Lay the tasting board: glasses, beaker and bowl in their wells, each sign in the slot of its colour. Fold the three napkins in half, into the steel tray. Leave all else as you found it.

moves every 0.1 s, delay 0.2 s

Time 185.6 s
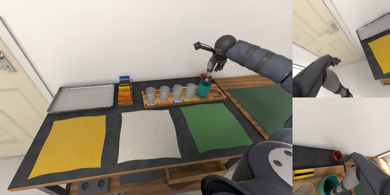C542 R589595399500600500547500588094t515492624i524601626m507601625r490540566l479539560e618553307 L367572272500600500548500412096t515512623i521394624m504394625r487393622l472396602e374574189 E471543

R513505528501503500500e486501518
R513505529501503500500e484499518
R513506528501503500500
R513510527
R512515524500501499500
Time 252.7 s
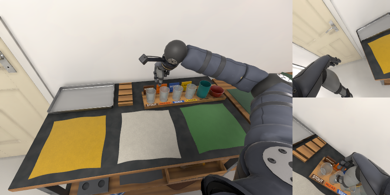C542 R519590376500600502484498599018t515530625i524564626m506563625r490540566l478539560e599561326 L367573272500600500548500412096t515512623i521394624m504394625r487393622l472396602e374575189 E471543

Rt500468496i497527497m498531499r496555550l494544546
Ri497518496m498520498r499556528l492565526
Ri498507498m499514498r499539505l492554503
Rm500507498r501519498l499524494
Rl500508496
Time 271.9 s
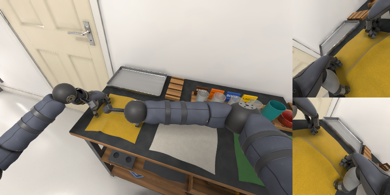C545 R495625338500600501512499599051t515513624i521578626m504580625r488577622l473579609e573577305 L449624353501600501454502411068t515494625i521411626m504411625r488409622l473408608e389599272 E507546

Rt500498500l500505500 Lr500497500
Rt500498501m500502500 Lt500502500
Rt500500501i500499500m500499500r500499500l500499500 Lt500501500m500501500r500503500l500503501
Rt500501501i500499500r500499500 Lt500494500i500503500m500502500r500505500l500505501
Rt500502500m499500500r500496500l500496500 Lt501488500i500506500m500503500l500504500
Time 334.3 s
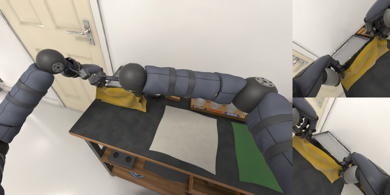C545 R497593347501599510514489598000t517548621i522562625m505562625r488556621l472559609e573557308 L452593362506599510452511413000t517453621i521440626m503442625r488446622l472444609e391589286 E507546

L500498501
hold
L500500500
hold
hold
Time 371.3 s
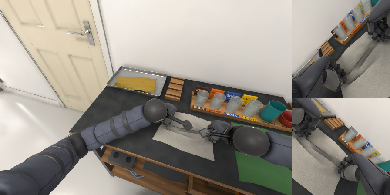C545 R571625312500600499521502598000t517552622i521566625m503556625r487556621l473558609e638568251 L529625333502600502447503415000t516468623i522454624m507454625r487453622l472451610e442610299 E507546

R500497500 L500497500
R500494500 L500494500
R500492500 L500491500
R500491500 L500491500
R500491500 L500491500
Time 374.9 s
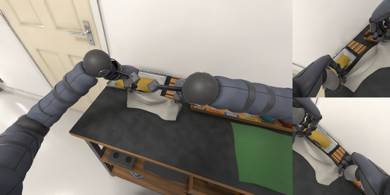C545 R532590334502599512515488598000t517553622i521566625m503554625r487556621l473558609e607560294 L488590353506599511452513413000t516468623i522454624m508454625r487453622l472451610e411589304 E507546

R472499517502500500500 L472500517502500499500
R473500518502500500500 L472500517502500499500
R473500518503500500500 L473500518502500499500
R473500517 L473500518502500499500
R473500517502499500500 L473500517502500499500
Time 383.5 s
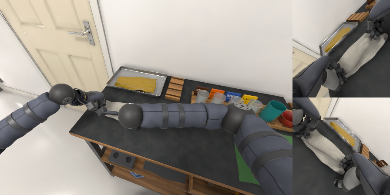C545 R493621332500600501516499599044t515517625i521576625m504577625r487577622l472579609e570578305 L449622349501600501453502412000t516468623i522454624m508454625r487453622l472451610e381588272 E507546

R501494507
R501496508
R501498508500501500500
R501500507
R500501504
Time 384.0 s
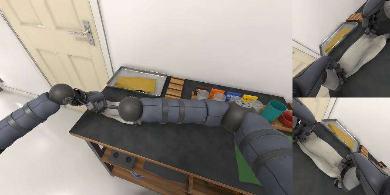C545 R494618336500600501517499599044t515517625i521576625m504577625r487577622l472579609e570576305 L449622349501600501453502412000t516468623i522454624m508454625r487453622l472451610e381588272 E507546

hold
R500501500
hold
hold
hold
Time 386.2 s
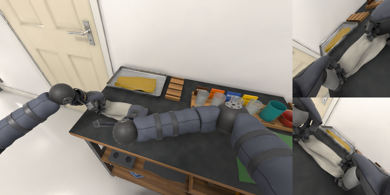C545 R492622335504597525517475595037t515523624i521574625m504574625r487573622l472576609e566577305 L449622349501600501453502412000t516468623i522454624m508454625r487453622l472451610e381588272 E507546

R500501498t499499501i500498501m500496501
R499501497t500503500i500496500m500496500r500495500l500495500
Rt500504500i500494500m500495500
R500500498t500507498i500496499m500499499r500496500l501496500
R500501498t501516496i500492498m500497499r500497500l501496500
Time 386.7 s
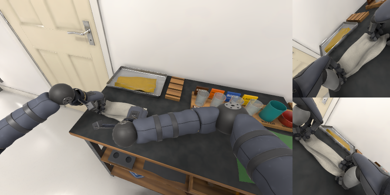C545 R492623333504597525517475595025t515527624i521567625m504567625r487566622l472568609e566578305 L449622349501600501453502412000t516468623i522454624m508454625r487453622l472451610e381588272 E507546

R500501498t500503500i500495500m500496500r500495500l500494500
R500500498i500498501m500497501r500495500l500495500
R500500497t499496502i500499501m500496500r500495500l500494500
R500501498t499501501i500496500m500495500r500495500l500494500
R500501498i500495500r500495500l500494500
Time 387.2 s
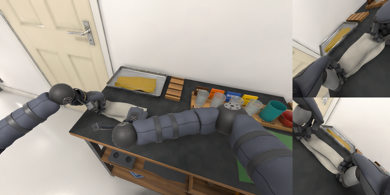C545 R492623332504597525517474595013t515534624i521561625m504563625r487559622l472561609e566578305 L449622349501600501453502412000t516468623i522454624m508454625r487453622l472451610e381588272 E507546

R499501498t500504500i500495500m500495500r500495500l500494500
R499501498t500505500i500495500m500495500r500495500l500494500
Ri500495500m500495500r500495500l500494500
Rt500504500i500495500m500495500r500494500
Rt500506500i500494499m500494500
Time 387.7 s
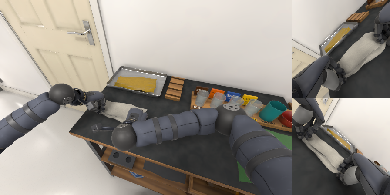C545 R491624331504597525517474595003t515538624i521555626m504556625r487552622l472552610e565579305 L449622349501600501453502412000t516468623i522454624m508454625r487453622l472451610e381588272 E507546

Ri500493498m500494499
Rt500503499m500493499
Rt501513495i499492497m500495497
Rt502523491i499486495m501493496
Rt503534485i498482492m501491494
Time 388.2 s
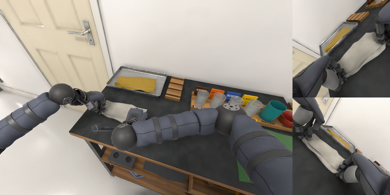C545 R491623331504597525517474595000t515538626i521552626m504552627r487547622l472549610e565579305 L449622350501600501453502412000t516468623i522454624m508454625r487453622l472451610e381588272 E507546

hold
Rt503533485
Ri497481492
hold
R501499500 L500498500
R501496502 L501496502
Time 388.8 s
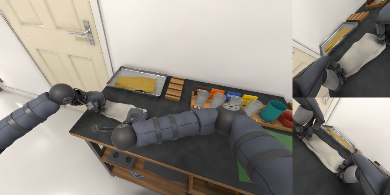C545 R491623331504597525517474595000t515539625i522552626m504552626r487547622l472549610e565579305 L449622349501600501453502412000t516468623i522454624m508454625r487453622l472451610e381588272 E507546

R502492504 L501492504
R502488507 L502489506
R503484508501500500500 L503485507502500499500
R503482509e504486504 L503483508504500498500
R503480510501499500500 L503481508505500498500
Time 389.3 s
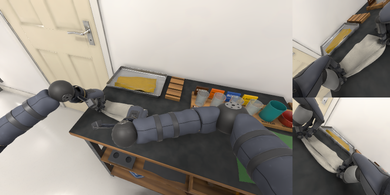C545 R492620333504597525517475595000t515539625i522551626m504552626r487547622l472549610e566577305 L450619351501600501453502412000t516468623i522454624m508454625r487453622l472451610e382588274 E507546

R503480510 L503480509505500498500
R504481510501499499500 L503481509504500497500
R504481512 L503482510504500497500
R504481513501500500500 L503483510505500497500
R504482513501499500500 L503482511505500498500
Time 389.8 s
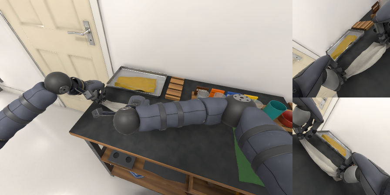C545 R494610338505596527516473595000t515539625i522551626m504552626r487547622l472549610e568570307 L451609356505599509453511412000t516468623i522454624m508454625r487453622l472451610e383587276 E507546

R505483514 L503483512505500498500
R506483515501500500500 L504484512505500497500
R505484515502500500500e506488501 L504484512505500497500
R505485515502499500500e506487501 L504484513505500498500
R506485515 L504484513505500498500
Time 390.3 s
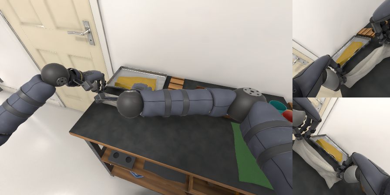C545 R496600346505596528515471595000t515539625i522551626m504552626r487547622l472549610e571565308 L453600363510598518454521414000t516468623i522454624m508454625r487453622l472451610e385587280 E507546

R506485515 L505486513505500497500
R506485515501499500500 L504486513504500498500
R505487513 L504487511502500499500
R504489511 L503489509
R503492508 L503493507
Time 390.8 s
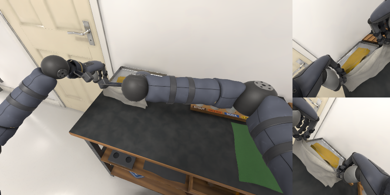C545 R499592354504595530513470594000t515539625i522551626m504552626r487547622l472549610e574559308 L456592370514595526455530416000t516468623i522454624m508454625r487453622l472451610e388587284 E507546

R502496504 L502495504
hold
R500500500
hold
hold
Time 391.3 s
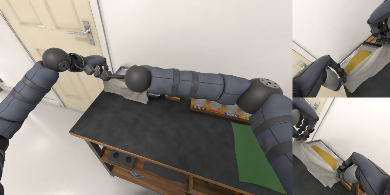C545 R501589358504595531513469594000t515539625i522551626m504552626r487547622l472549610e575558308 L457588373514595527455530416000t516468623i522454624m508454625r487453622l472451610e391587288 E507546

hold
L500500500
hold
hold
hold
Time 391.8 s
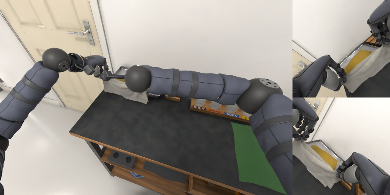C545 R501589358504595531513469594000t515539625i522551626m504552626r487547622l472549610e575558308 L457588373514595527455530416000t516468623i522454624m508454625r487453622l472451610e391587288 E507546

hold
hold
hold
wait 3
R502499505 L501499505501500500500
R503498511502500500500 L503498512502500499500
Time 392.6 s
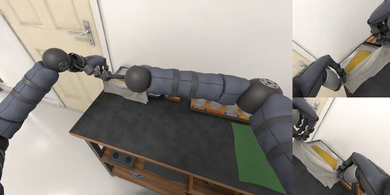C545 R500589358504595531513469594000t515539625i522551626m504552626r487547622l472549610e575558308 L457588373514595527455530416000t516468623i522454624m508454625r487453622l472451610e391587288 E507546

R506497519503500500500 L506498519503500498500
R508498526504500499500e502495500 L508498525503500498500
R509497531505500499500e502495500 L509497531504500498500
R510497534505500500500e501499500 L510497534505500498500
R511498536505500500500e501499500 L510498536505500498500
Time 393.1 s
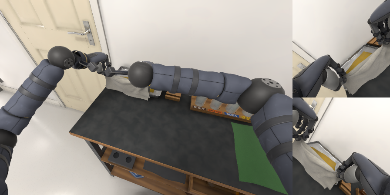C545 R503588366505594534513466593000t515539625i522551626m504552626r487547622l472549610e576557308 L459587381517594530456534417000t516468623i522454624m508454625r487453622l472451610e395588292 E507546

R512500537505500500500 L510499536504500498500
R511500536505500499500 L510501536504500498500
R511502536505500499500 L511501536505499498500
R510502536505500500500 L511502536504499498500
R511503536504500500500e491500502 L511502536504500498500
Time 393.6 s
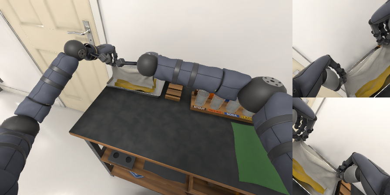C545 R509587385506591542513458590000t515539625i522551626m504552626r487547622l472549610e576556308 L465586401520591537457542420000t516468623i522454624m508454625r487453622l472451610e407588303 E507546

R511503536504500500500e491499501 L511503536504500498500
R511503536 L510504536
R510505535503500500500 L510505536502500499500
R510506535 L511505536503500499500
R509506532502500500500 L510505533
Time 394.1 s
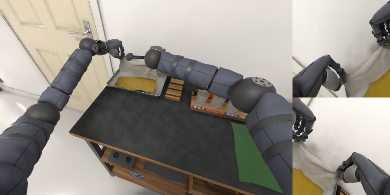C545 R515589406507588548512452587000t515539625i522551626m504552626r487547622l472549610e571557309 L471588421523588542459548423000t516468623i522454624m508454625r487453622l472451610e422583312 E507546

R508505528 L508504528502499500500
R506504521502500500500 L506503521
R503503513 L504503514
R501503506 L502503506
R500505500 L500505501
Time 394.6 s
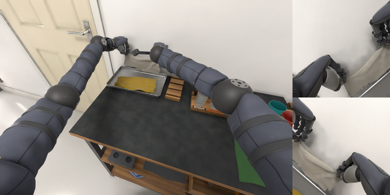C545 R520592422507586550512449585000t515539625i522551626m504552626r487547622l472549610e559559309 L476591437524586545459551424000t516468623i522454624m508454625r487453622l472451610e440571321 E507546

R499508497 L499509498
R498512496 L499512496
R498514495 L498514494
R498515493499500500500e505504500 L497514493
R498514491498500500500 L497514491498500500500
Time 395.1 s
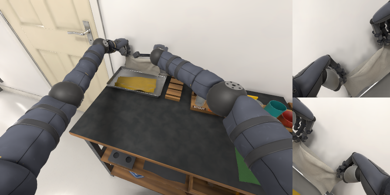C545 R520595423507586551512449585000t515539625i522551626m504552626r487547622l472549610e557561309 L476595438523586545459551424000t516468623i522454624m508454625r487453622l472451610e442571321 E507546

R497512489497500500500 L497513489497500501500
R496511488496500501500 L497511488497500502500
R496511487496500501500 L497511487497500502500
R496511487496500500500 L496511487496500502500
R497510487496500500500 L496511487496501501500
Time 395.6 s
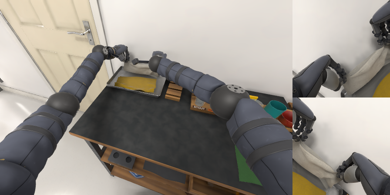C545 R518603417507588547513452587000t515539625i522551626m504552626r487547622l472549610e561564309 L475602433522588542459548422000t516468623i522454624m508454625r487453622l472451610e436579318 E507546

R496510487496500501500 L497510488497501501500
R496511488496500501500 L496511487497500502500
R496511488496500501500 L496510487496500502500
R496511487496500500500 L496511487496500502500
R497510487496500500500 L497511488497500502500e489505494
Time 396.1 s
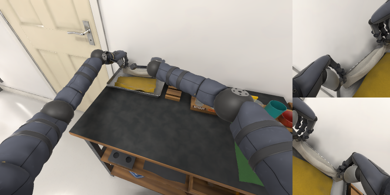C545 R516609410506591541513459590000t515539625i522551626m504552626r487547622l472549610e564566308 L473608426519591537457542420000t516468623i522454624m508454625r487453622l472451610e430585314 E507546

R496510487496499501500 L497512488496500502500
R496511488496500501500 L496510488496500501500
R496511488496500500500 L497511487497500501500
R496511487496500500500e503501499 L496511487497500502500
R497510487496500501500 L496510487496500502500
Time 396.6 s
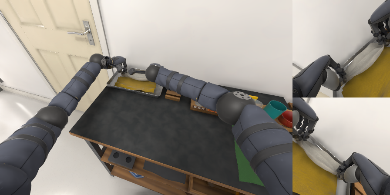C545 R514615403505594534513465593000t515539625i522551626m504552626r487547622l472549610e566569307 L470614419516594530456534417000t516468623i522454624m508454625r487453622l472451610e425589311 E507546

R497507488496500501500 L497508488496500502500
R497506489496500500500 L497506489497500502500
R497504492497500500500 L498504491497500501500
R498502494498500500500 L498502494498500501500
L499500497
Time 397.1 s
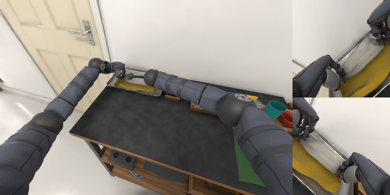C545 R512620396504596527513472595000t515539625i522551626m504552626r487547622l472549610e568571307 L468619412513596525455528415000t516468623i522454624m508454625r487453622l472451610e421592307 E507546

hold
R500500500
hold
hold
R501500502497500501500
R501500504495501501500
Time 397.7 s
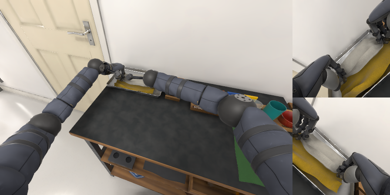C545 R511621395504597526513474596000t515539625i522551626m504552626r487547622l472549610e568571307 L468620410512597523455526415000t516468623i522454624m508454625r487453622l472451610e420592307 E507546

R501499506495501501500
R502500507495500501500
R503500508495500501500
R502501507495500500500
R502500506495500500500
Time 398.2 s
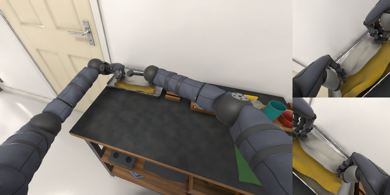C545 R512621397502598518515482597000t515539625i522551626m504552626r487547622l472549610e565570307 L468620410512597523455526415000t516468623i522454624m508454625r487453622l472451610e420592307 E507546

R501499504494501501500 L500500500
R501499503494501501500t503522490i498490496m501497497r500505500l499505500
R500500501495500501500t501503497i499506500m500507499r500510500l499513501
Rt500489499i500513500m500512500r499519500l500519500
Rt501487499i500517500m500514500r500514500l501514500
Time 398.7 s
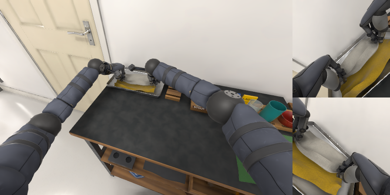C545 R513621399501600507515492599000t515539625i521552626m504552626r487547622l472549610e558568308 L468620410512597523455526415000t516468623i522454624m508454625r487453622l472451610e420592307 E507546

R500499500t500486501i500513498m500511501l501507499
R501498501t500494500i500507499m500505500r501505500l501504499
R500496501
R500495501
R500494501
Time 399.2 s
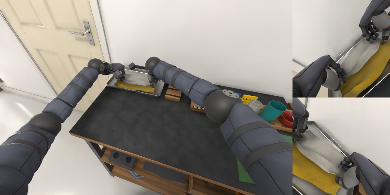C545 R513621400501600505515495599027t515526624i521567625m504568625r487565622l472567609e557567308 L468620410512597523455526415000t516468623i522454624m508454625r487453622l472451610e420592307 E507546

R501494501
R500495500
R500496500
hold
hold
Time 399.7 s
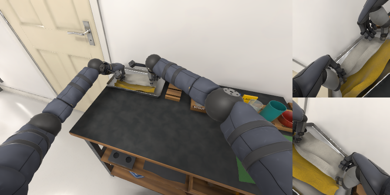C545 R513618400501600505515495599026t515526624i521568625m504567625r488568622l473570609e557566308 L468620410512597523455526415000t516468623i522454624m508454625r487453622l472451610e420592307 E507546

hold
R501495499l500501500 Lt502475491i497513494m497507496r500499500l500499500
R501489498 Lt501486496i499501498m497497498r500492500l499493501
R501481498 L500500499t499498500i499488501m498486500r500488500l499486500
R501476497t500495500i500504500m500505500r500505500l500505500e508485502 L500500498t499504501i500484501m500486500r500486500l500485500
R503472493t500487500i500513500m500513500r500512500l500513500 L499499497t499507502i499483501m500485501r500489500l501490499
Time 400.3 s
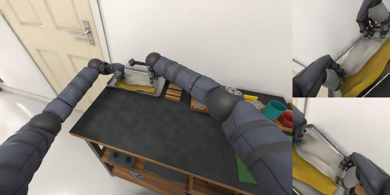C545 R513615400501600505515495599027t515526624i521568625m504567625r488568622l473570609e558565308 L468620410512597523455526415000t516467623i522452625m504453625r487451622l472449610e420592307 E507546

R504470488t500479500i500521500m500521500r500520500l500517500 L499498496i499491500m500492500l501494499
R507473482t500481500i500519500m500518500l501515499 L499498496t500502500m500496500
R510479476499499500500m500512500r500513500 L499499496i500501500
R512485472499496500500 L499498496
R513489470499494500500l500501500 L499496496
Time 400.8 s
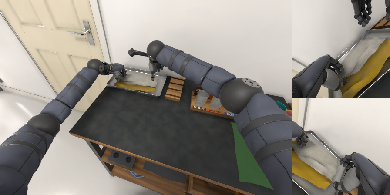C545 R515601395501600506515494599064t515508624i521587626m504587625r488586622l472588609e567558309 L467620409512597523455526415021t515471625i521435625m504435625r487435622l473433609e418592306 E507546

R513491469499493500500 L499494497
R513492469499493500500 L500493498
R513493469499493500500l500501500e533496489 L500490499
R513493469499493500500e530495489 L500488499t500505501i500495500m500496501r500495500l500495500
R513492469499493500500l499502499 L501485498498500501500t500513501i500487500m500487501r500487500l500487500
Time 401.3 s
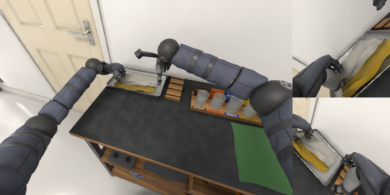C545 R521594379500600505505495600074t515503624i521591626m504591625r488592622l473591608e586558305 L467618407512597523455526415020t515471624i521436626m504435625r487435622l473433609e417592305 E507546

R514492470499493500500 L503484497497499501500t500521500i500479500m500481500r500479500l499480500
R516492471499493500500 L507484497496498501500t500525500i500475500m500476500r501481501l500480499
R519493472499493500500 L511487496496498502500t500521499i500480499m500481499r500480500l501485498
R522495475499493500500 L515490496496498503500i500489499m500487499r500487499l501492498
R525497478499493500500 L516493496495497502500l500495498
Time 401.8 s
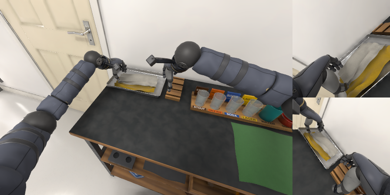C545 R529590362500600505492495600074t515503624i521591626m504592625r488592622l473590609e602556298 L468610406510598519456522413060t515490625i521415626m504416626r487416622l472413609e417589307 E507546

R528497481499493500500 L517494497495497502500i500499500m500498500
R529498483499493500500 L517494497495498502500
R530499484499493500500e529498472 L517494497496498502500
R531499484499493500500 L517495496496498502500
R531498485500493500500 L517495496496498502500
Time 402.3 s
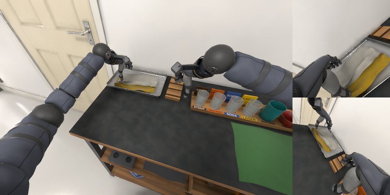C545 R543588350499600504479496598074t515503624i521591626m504592625r488592622l473590609e618557286 L476606404506599511459512410084t515503624i521404625m504403625r487403621l472404607e423585312 E507546

R531498485500493500500 L516495497495497502500
R531499485499494500500 L517495497495497502500
R530499485499495500500 L517495496496498502500
R527500486 L515495496497499502500
R523499488 L512496497
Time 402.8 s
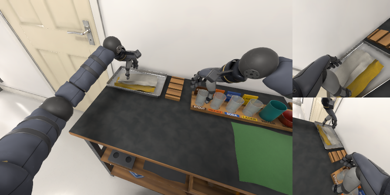C545 R559587342499600503467496594074t515503624i521591626m504592625r488592622l473590609e631556269 L485603402502600503463503407084t515503624i521404625m504403625r487403621l472404607e432581316 E507546

R517499491 L509497498
R512500494 L506498499
R506500497 L503499499
hold
hold
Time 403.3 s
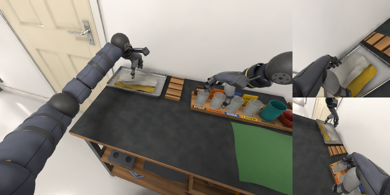C545 R571587336499600503465497594074t515503624i521591626m504592625r488592622l473590609e637555257 L491601400500600500464500407084t515503624i521404625m504403625r487403621l472404607e436579318 E507546

hold
hold
L499500500 B500500499
R501500499 L498500500 B500500498
R502500499 L497500500500499500500 B500500496
R503500498 L497499500 B500500494
